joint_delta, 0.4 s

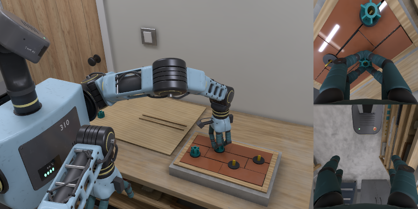R joints 91 23 -80 128 98 -98 15, 284 -21 211, 0 0 -100, 0 100 0, 112, tips 19 -66 131, 19 66 131, -19 66 131, -19 -66 131. L joints 113 -3 126 97 -114 -55 -126, 401 494 81, -1 0 -100, -69 72 1, 0, tips 21 0 129, 19 -8 130, -19 -6 128, -19 7 129. Torso joints 747. Base. Camera 676 -407 832, -44 73 -52, 88 47 -7

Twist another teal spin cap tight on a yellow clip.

R501499501499501499500500 L511510512495477510394500t498489493i500523487m500516491r500482490 B500500500
